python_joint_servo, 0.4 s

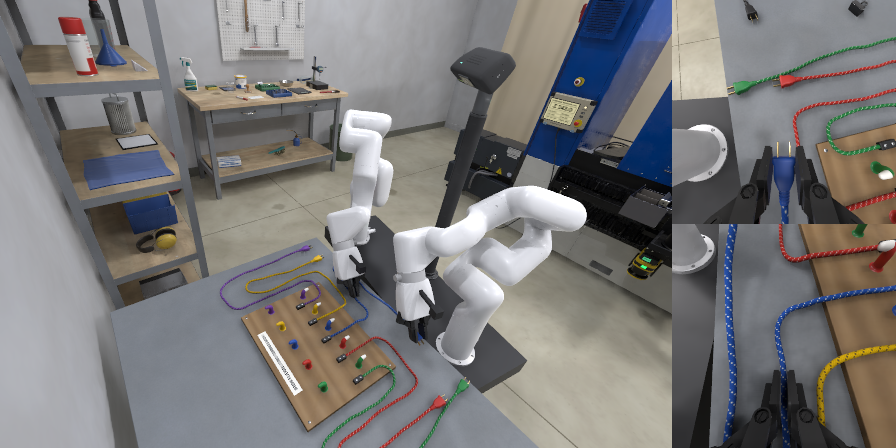R joints 19 0 36 148 93 21 -122, 292 36 29, -1 62 -79, 100 1 0, 6. L joints -3 -59 39 166 1 74 103, 253 315 118, 4 53 -85, 100 -7 1, 23. Camera 770 698 858, -41 -72 -56, -89 45 8
right.servo_j([0.338, 0.003, 0.627, 2.590, 1.621, 0.366, -2.136])
right.gripper.move(0.006)
left.servo_j([-0.051, -1.021, 0.676, 2.899, 0.017, 1.288, 1.798])
left.gripper.move(0.023)

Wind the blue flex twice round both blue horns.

right.servo_j([0.319, -0.122, 0.600, 2.654, 1.617, 0.378, -2.019])
right.gripper.move(0.000)
left.servo_j([-0.098, -1.063, 0.454, 2.741, -0.202, 1.323, 1.457])
left.gripper.move(0.000)
